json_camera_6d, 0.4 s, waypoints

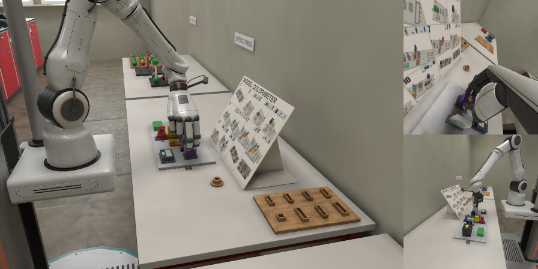R -43 32 1244, 1 93 38, 24 37 -90, 24, tips 21 46 175, 33 90 178, 8 91 177, -14 61 79, -31 60 72. Base. Camera 592, -1 -92 -40
{"arm": {"position": [-0.043, 0.032, 1.244], "rotation": [0.972, -0.100, 0.214, 0.236, 0.366, -0.900], "gripper": 0.024, "thumb": [0.021, 0.046, 0.175], "index": [0.033, 0.090, 0.178], "middle": [0.008, 0.091, 0.177], "ring": [-0.014, 0.061, 0.079], "little": [-0.031, 0.060, 0.072]}, "base": [0.000, 0.000, 0.000]}

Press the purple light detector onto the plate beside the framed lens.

{"arm": {"position": [-0.043, 0.032, 1.243], "rotation": [0.970, -0.108, 0.220, 0.244, 0.360, -0.900], "gripper": 0.031, "thumb": [0.021, 0.041, 0.176], "index": [0.033, 0.094, 0.178], "middle": [0.008, 0.094, 0.178], "ring": [-0.015, 0.060, 0.080], "little": [-0.031, 0.059, 0.073]}, "base": [0.000, 0.000, 0.000]}
